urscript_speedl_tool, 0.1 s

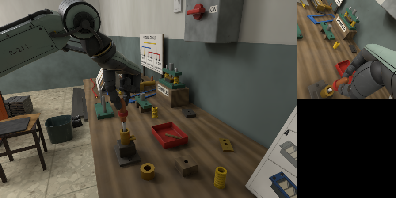R -85 199 510, 0 100 1, 58 -1 82, 5, tips 19 38 149, 22 71 150, 8 54 76, -13 51 67. Camera 396, -1 35 94, 100 3 0

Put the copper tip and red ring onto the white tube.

speedl(in_tool([0.000, 0.004, 0.025, 0.00, 0.00, 0.00]), a=5)
rq_move(255)
set_thumb([0.011, -0.005, -0.001])
set_index([0.000, 0.000, 0.000])
set_middle([0.000, 0.000, 0.000])
set_ring([0.000, 0.000, 0.000])
